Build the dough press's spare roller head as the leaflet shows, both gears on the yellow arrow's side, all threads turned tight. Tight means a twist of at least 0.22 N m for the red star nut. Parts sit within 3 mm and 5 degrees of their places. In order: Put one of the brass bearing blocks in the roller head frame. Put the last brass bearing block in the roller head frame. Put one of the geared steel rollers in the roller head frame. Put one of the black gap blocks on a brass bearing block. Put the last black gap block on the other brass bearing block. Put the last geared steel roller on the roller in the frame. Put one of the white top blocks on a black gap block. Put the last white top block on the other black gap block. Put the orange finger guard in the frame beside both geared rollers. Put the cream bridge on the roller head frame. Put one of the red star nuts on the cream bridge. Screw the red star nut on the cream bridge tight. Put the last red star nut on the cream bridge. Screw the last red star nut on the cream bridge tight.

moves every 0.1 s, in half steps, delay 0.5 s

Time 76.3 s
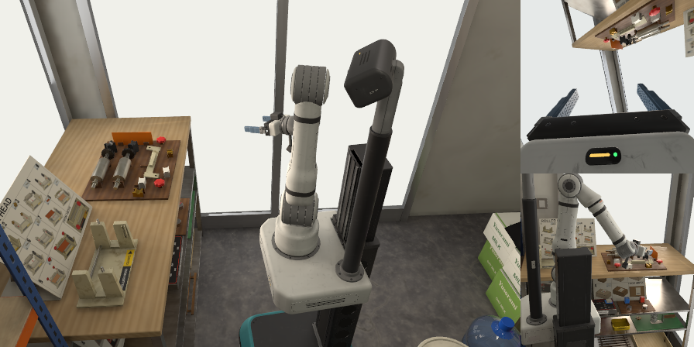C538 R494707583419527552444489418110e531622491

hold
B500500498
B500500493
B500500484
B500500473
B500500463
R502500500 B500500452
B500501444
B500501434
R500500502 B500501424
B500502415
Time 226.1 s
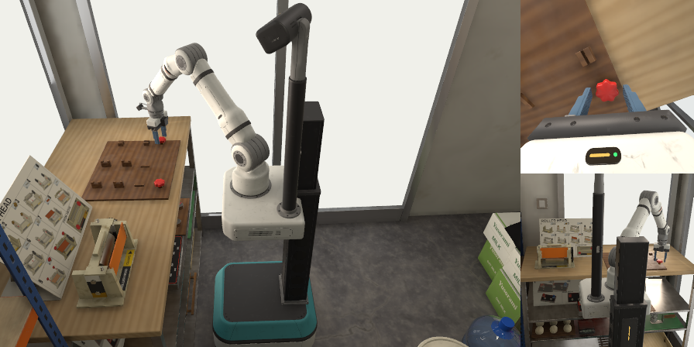C538 R382770650500600500530500595058e435652604

R500500500500500500460
R500500500500500500460
R500500500500500500460
R500498500500500500460
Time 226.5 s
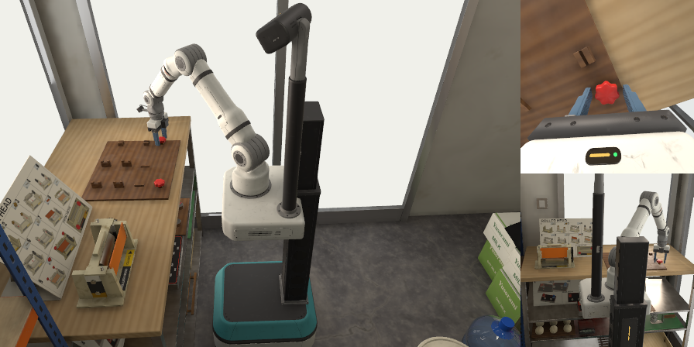C538 R382772650500600500530500595058e435653605

R500498500500500500460
R500498500500500500490
R500500500500500500490
R500500500500500500490
hold
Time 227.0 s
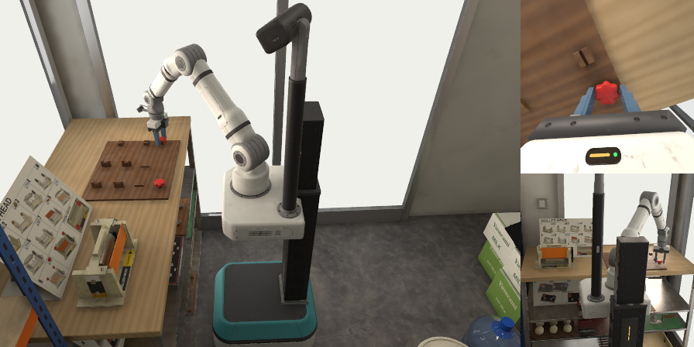C538 R382773650500600500530500595043e434653605

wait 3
R500470500
R498442496502498500500
R493430481504488504500
R486438465506476506500
R476446444511460511500
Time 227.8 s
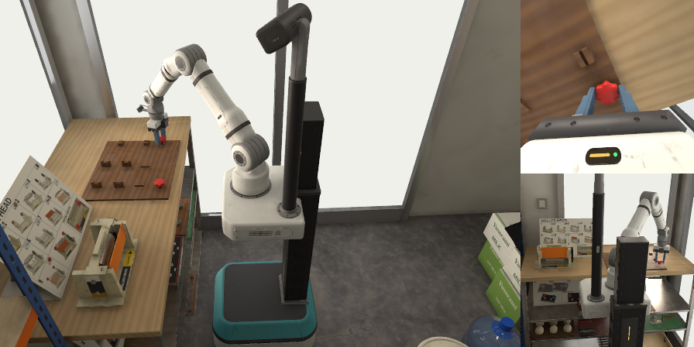C538 R382773650500600500530500595042e434653605

R467452425515448513500
R462452409517438515500
R461450403519434517500
R463452397521432520500
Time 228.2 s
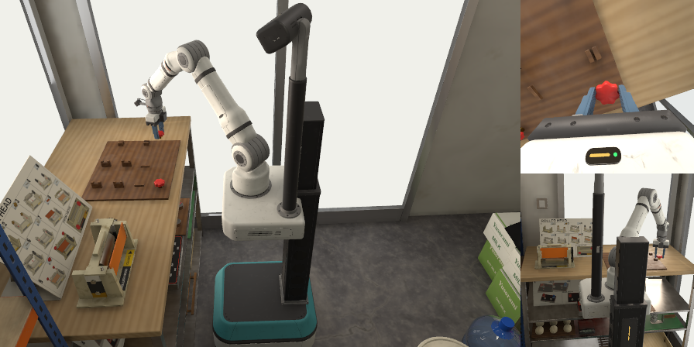C538 R381762648498600502524499597042e438648601

R466454393523432522500
R466458391525434522500
R466460389525434520500
R468462383525432518500
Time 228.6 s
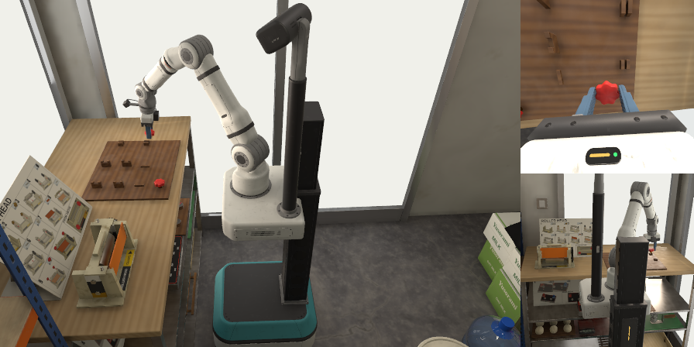C538 R374751632486599510486488598042e443639588

R473464380523430514500
R477466374523430512500
R479468370523432510500
R483470368524430504500
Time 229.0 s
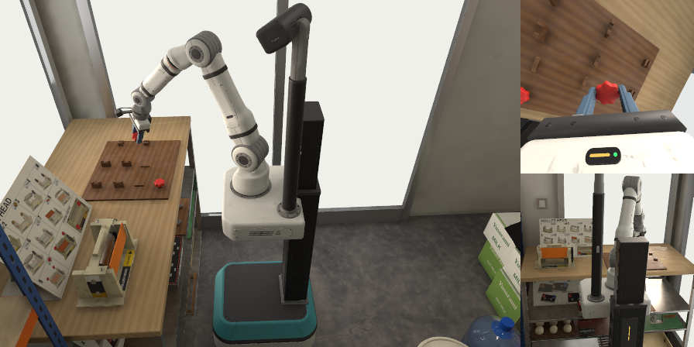C538 R366742609466593516446467577042e452631574

R487474367522430498500
R491478367523430494500
R497482367521430489500
R501484370521430483500
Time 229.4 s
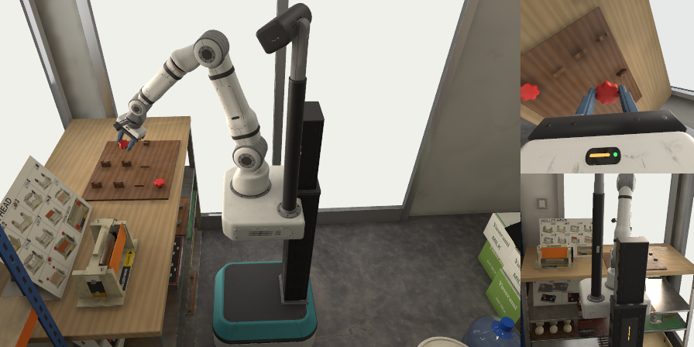C538 R360735584450586511421450535042e460627564

R503486372521430481500
R509490376520430477500
R515492381520432475500
R516494385520434473500
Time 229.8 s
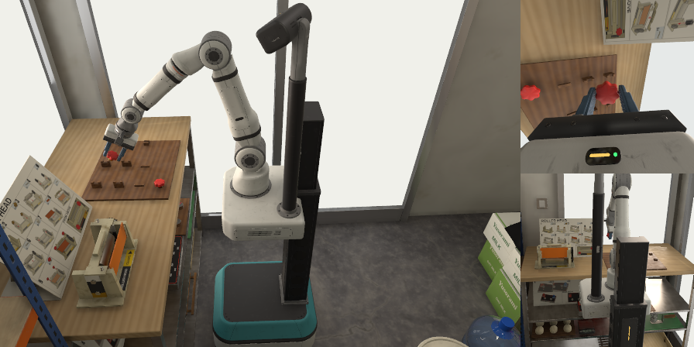C538 R358729556449586500415450483042e463625558

R516496387518434473500
R520500391516432475500
R522502395516432477500
R523502405514438479500
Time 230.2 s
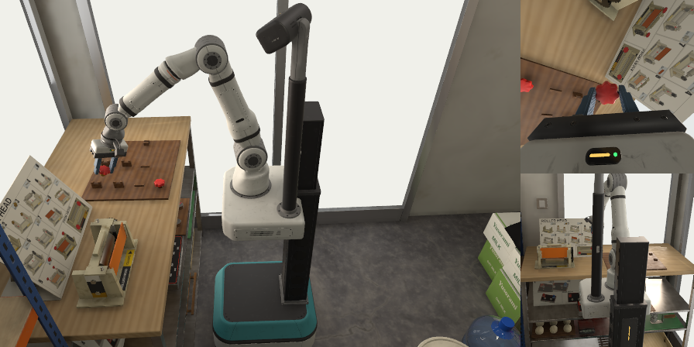C538 R360727530464593493430468436042e460626552

R520504415511446483500
R517508433509456487500
R514514451507466488500
R508530473503482492500
